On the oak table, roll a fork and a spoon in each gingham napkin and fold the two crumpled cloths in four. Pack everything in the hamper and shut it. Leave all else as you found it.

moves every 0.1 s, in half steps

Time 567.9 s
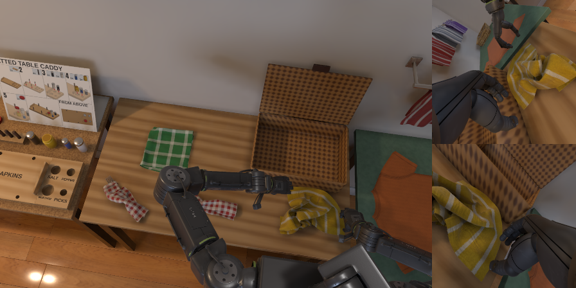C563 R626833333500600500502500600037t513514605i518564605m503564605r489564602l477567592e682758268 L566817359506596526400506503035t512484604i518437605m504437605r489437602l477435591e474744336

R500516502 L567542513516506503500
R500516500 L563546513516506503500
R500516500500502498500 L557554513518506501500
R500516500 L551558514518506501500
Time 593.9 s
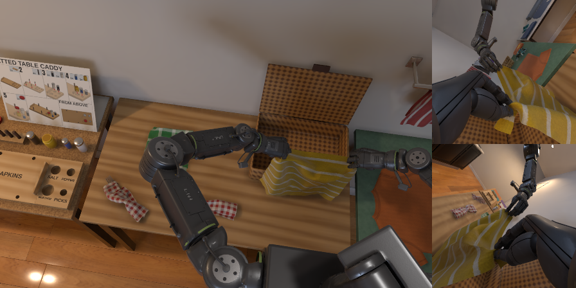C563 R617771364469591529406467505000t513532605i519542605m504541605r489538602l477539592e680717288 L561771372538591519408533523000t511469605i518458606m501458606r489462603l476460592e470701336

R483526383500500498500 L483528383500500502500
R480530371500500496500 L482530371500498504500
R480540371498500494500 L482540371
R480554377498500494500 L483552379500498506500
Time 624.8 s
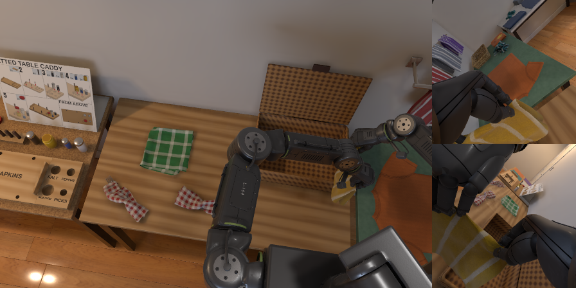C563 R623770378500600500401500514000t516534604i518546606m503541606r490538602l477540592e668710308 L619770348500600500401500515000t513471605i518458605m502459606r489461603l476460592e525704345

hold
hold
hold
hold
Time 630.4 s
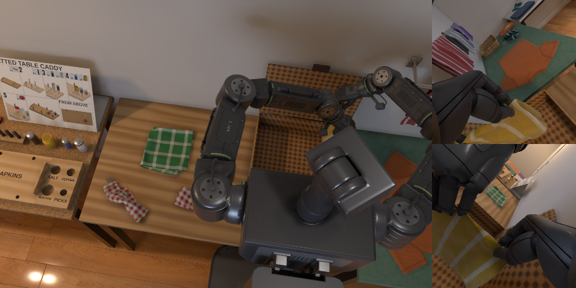C563 R616769421500600500401500514000t516534604i518546606m503541605r490538602l477540592e660709351 L611769390500600500401500514000t513471605i518458605m502459606r489461603l476460592e518704387

hold
hold
hold
R502498496 L502498496
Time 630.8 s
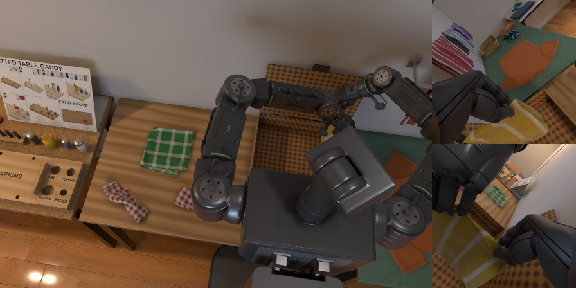C563 R616769421500600500401500514000t516534604i518546606m503541605r490538602l477540592e660709351 L611769390500600500401500514000t513471605i518458605m502459606r489461603l476460592e518704387

R506498496 L506498496
R514498495 L514498495
R518498495 L518498493
R522498493 L520498493
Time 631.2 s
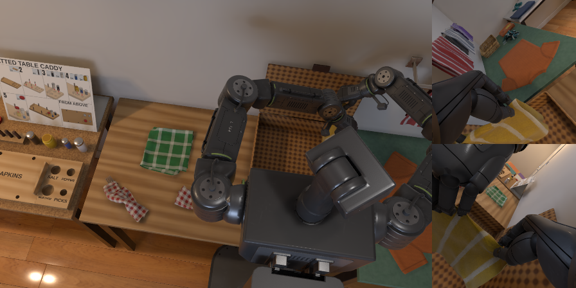C563 R617769420500600500401500514000t516534604i518546606m503541605r490538602l477540592e660710350 L613769390500600500401500514000t513471605i518458605m502459606r489461603l476460592e519704386

R522498493 L520498493e520518493
R522498493 L520498493e522520493
R520498495 L520498495e518526491
R520498495 L522498493e524522491
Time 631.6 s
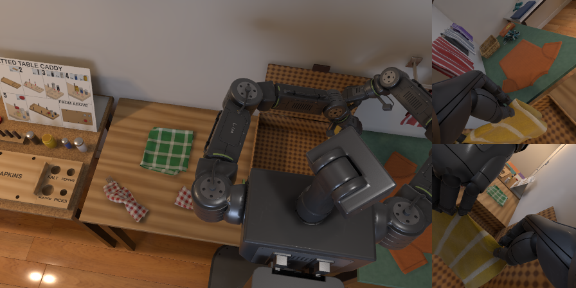C563 R621769420500600500401500514000t516534604i518546606m503541605r490538602l477540592e662710348 L617769389500600500401500514000t513471605i518458605m502459606r489461603l476460592e523707385

R520498495 L522498495e520524489
R520498495 L520498495e524520491
R518498495 L518498493e522520491
R514498495 L514498493e516522491
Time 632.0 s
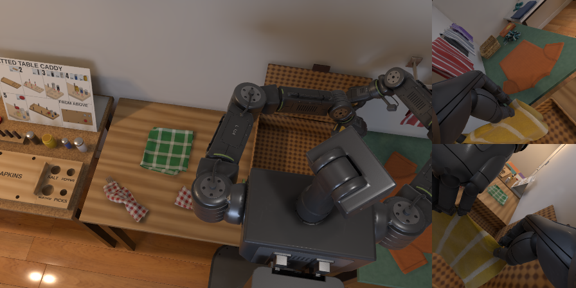C563 R625770419500600500401500514000t516534604i518546606m503541606r490538602l477540592e663710348 L621769389500600500401500514000t513471605i518458605m502459606r489461603l476460592e526710384

R510498496 L510498496e512524491
R506498496
hold
hold
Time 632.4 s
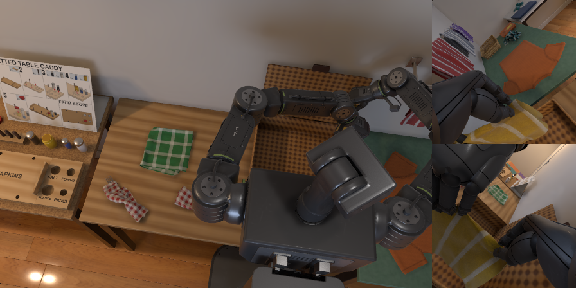C563 R627770419500600500401500514000t516534604i518546606m503541605r490538602l477540592e663710347 L622769388500600500401500514000t513471605i518458605m502459606r489461603l476460592e527712383

hold
hold
hold
hold
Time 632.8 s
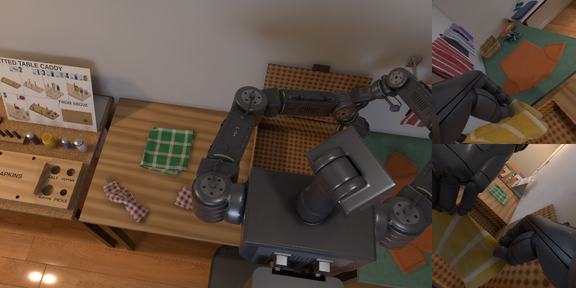C563 R627770419500600500401500514000t516534604i518546606m503541605r490538602l477540592e663710347 L622769388500600500401500514000t513471605i518458605m502458606r489461603l476460592e527712383

R496496496
hold
hold
hold
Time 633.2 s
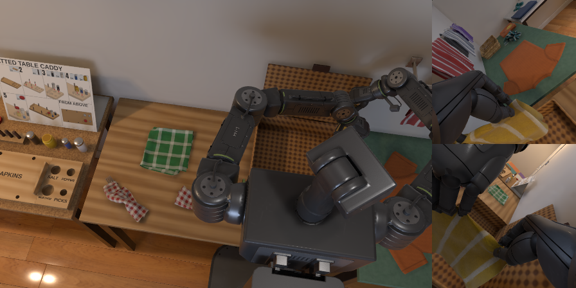C563 R627769419500600500401500514000t516534604i518546606m503541605r490538602l477540592e663710347 L622769388500600500401500514000t513471605i518458605m502459606r489461603l476460592e527712383

hold
R498500498 L498500498
R498506498e494510506 L498506498e504510498
R496520498e496522506 L498520496e504522498
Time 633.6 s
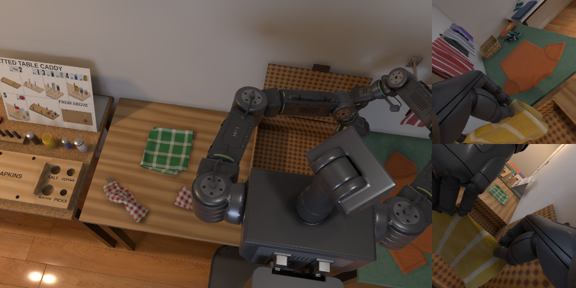C563 R627770419500600500401500514000t516534604i518546606m503541605r490538602l477540592e663710347 L622770389500600500401500514000t513471605i518458605m502459606r489461603l476460592e527713383

R496536498e496538504 L498536496e504540500
R496550498e496554504 L496552498e504554498
R498562498e494560504 L496562498e504562496
R498558498e494558504 L496558498e504558496
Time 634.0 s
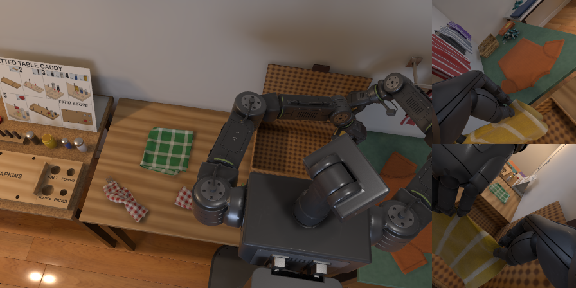C563 R627777419500600500401500514000t516534604i518546606m503541605r490538602l477540592e663717347 L622777388500600500401500514000t513471605i518458605m502459606r489461603l476460592e527720383

R498552496e494552504 L498552496e504554498
R496546496e496550504 L498546496e504550498
R498544496e496548504 L498544496e504550500
R498546498e496552504 L496546498e504552500
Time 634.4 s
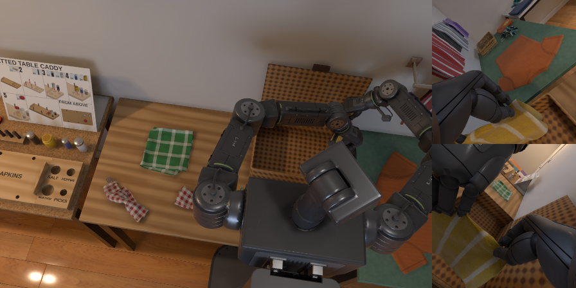C563 R627786419500600500401500514000t516534604i518546606m503541605r490538602l477540592e663725347 L622786388500600500401500514000t513471605i518458605m502459606r489461603l476460592e527728383

R498550498e496554504 L496550498e504554500
R498552498e496556504 L496552498e502556498
R496550498e496554504 L498550498e504554498
R496548498e496552504 L498548498e504554498
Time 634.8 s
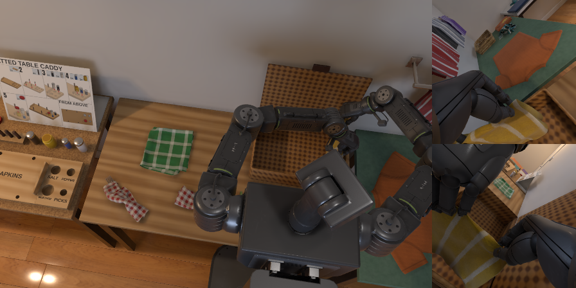C563 R627794419500600500401500514000t516534604i518546606m503541605r490538602l477540592e663733347 L622794388500600500401500514000t513471605i518458605m502459606r489461603l476460592e527736383

R496548498e496552504 L498548498e504554498
R498548498e496552504 L498548498e502552500
R498546498e498552504 L496546496e502552500
R498536498e498548502 L496536496e502546502
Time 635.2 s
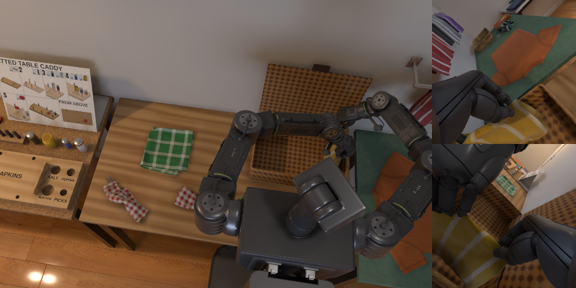C563 R627802419500600500401500514000t516534604i518546606m503541605r490538602l477540592e663741347 L622802388500600500401500514000t513471605i518458605m502459606r489461603l476460592e527744383

R498522496 L496522498
L498510498
hold
hold
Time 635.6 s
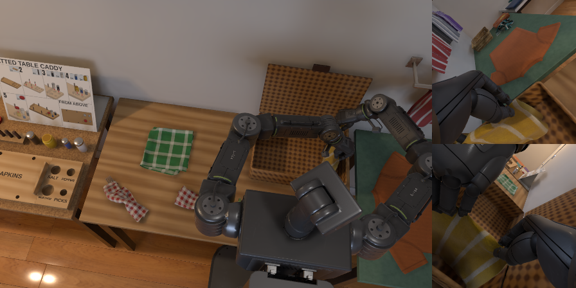C563 R627805419500600500401500514000t516534604i518546606m503541605r490538602l477540592e663745347 L622805389500600500401500514000t513471605i518458605m502459606r489461603l476460592e527748383

hold
hold
hold
hold
R500504498 L498504496
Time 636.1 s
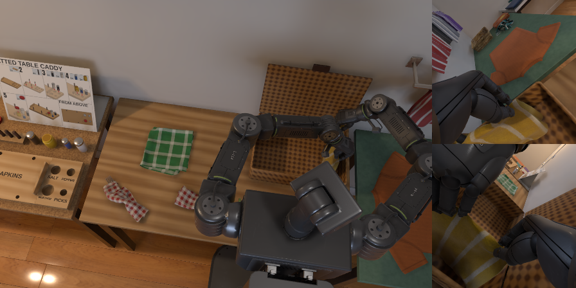C563 R627805419500600500401500514000t516534604i518546606m503541605r490538602l477540592e663745347 L622805389500600500401500514000t513471605i518458605m502459606r489461603l476460592e527748383

R502508498498502500500 L498510494e504520496
R498512500 L494512496498500502500e502526494
R484512501 L484514499e490530496
R450514506 L450514504e454538504
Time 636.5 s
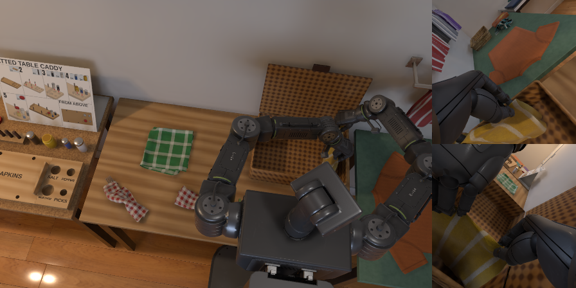C563 R626807419500600499401500515000t516534604i518546606m503541605r490538602l477540592e662746347 L621807388499600499401499514000t513471605i518458605m502458606r489461603l476460592e527751382

R414516510 L414518508500500500500e416538512
R386520513 L386520513e391530515
R372522514 L372524514
R376532514 L376532514
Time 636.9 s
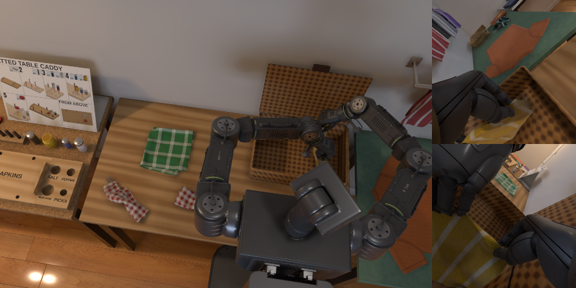C563 R609810421500600499401500515000t516534604i518546606m503541605r490538602l477540592e657748352 L605811391500600500401500514000t513471605i518458605m502458606r489460603l476460592e512756385

R386542513 L384542511
R396554513e432530543 L396554511
R404564512 L402564510
R410574510502500500500 L410576510
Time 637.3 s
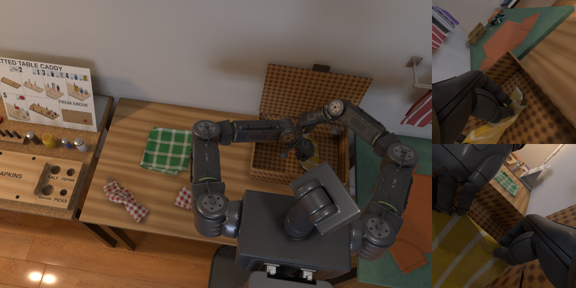C563 R593819424500600499401500515000t516534604i518546606m503541605r490538602l477540592e647752359 L588819393500600500401500514000t513471605i518458605m502458606r489460603l476460592e496760384

R414582508 L414584508
R422590507 L422590505e451536476
R430592507 L428594505e461536476
R440590505 L438592505e473536475
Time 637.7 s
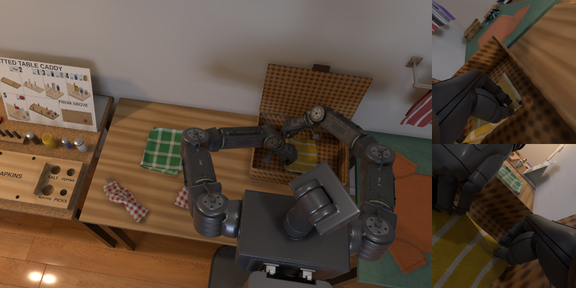C563 R580834426500600499401500514000t516534604i518546607m503541605r490538602l477540592e635761363 L576834395500600499401500514000t513471605i518458605m502458606r489460603l476460592e487765380

R450584504 L448586504e481536477
R466558502 L466560502
R482532499 L482534499
hold
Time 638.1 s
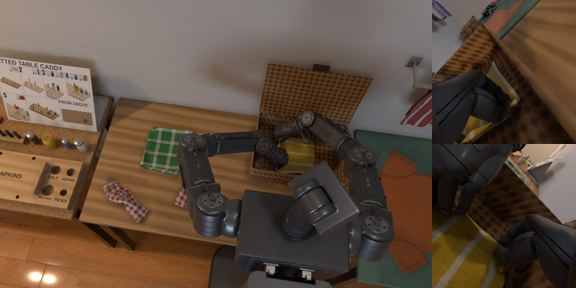C563 R575843426500600499401500515000t516534604i518546607m503541605r490538602l477540592e624767364 L570843396500600499401500514000t513471605i518458605m502458606r489460603l476460592e484770377

hold
hold
hold
R498498498t500523489i498483493m501495496r500502500l500502500 L500496498t503472488i498513494m502506496r500500499l500498500
Rt498508496i499495498m501504499r499510501l498509501 L498496498t501487495i499501499m501496499r500492500l498491501
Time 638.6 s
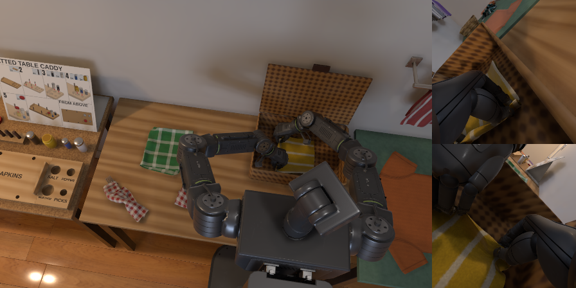C563 R575843426500600500401500515000t516534604i519546607m503541605r490538602l477540592e623768364 L570843395500600499401500514000t513471605i518458605m502458606r489460603l476460592e484770377

R496496498t497492500i499510500m500516501r499517501l499516501 Lt500504499i500487500m501489499r500487499l499483501
R496496498t496485500i499514499m500518501r499517500l501520500 L496496498t500511499i501484500m501487500r499481501l500479500
R496496498t496483501i499516500m500515500r501511499 L496496498t500514500i500483499m501486499r501488499l502486499
R496496498t498489500i499509498m500506499r501508499 L494496500t500510500i500490499m501490500r501492499
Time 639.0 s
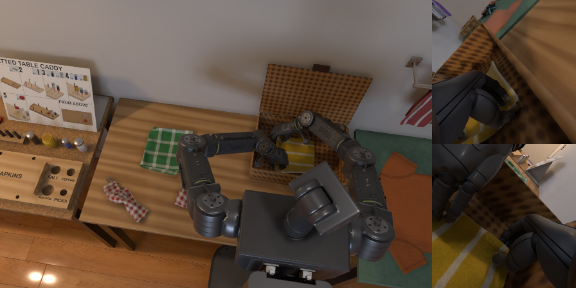C563 R574843426500600500401500515023t513522604i519557606m503559606r489556602l477559593e623768364 L570843395500600499401500514021t512478604i518443605m503445605r488443603l476440593e483770377

R496496498t499496500i499503499 Lt500504500i500497500m500495500r501497499
R496496498i500499499 L496496498
R496496496t500501500 L496498498
R496498496 L496498498t500499500
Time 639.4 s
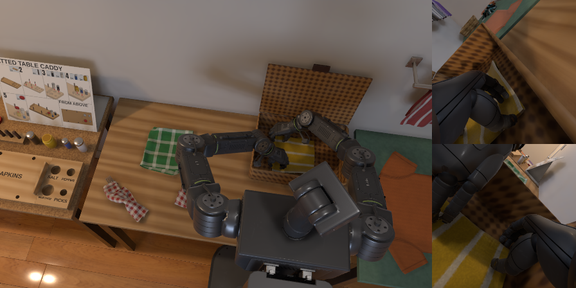C563 R574843427500600500401500515029t512518604i518560605m503560605r490560602l477562592e622767364 L569843396500600499401500514029t512482604i518440605m503440605r489440602l477438592e483770377

L496498498
hold
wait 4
L502498498
R502496496 L504498498
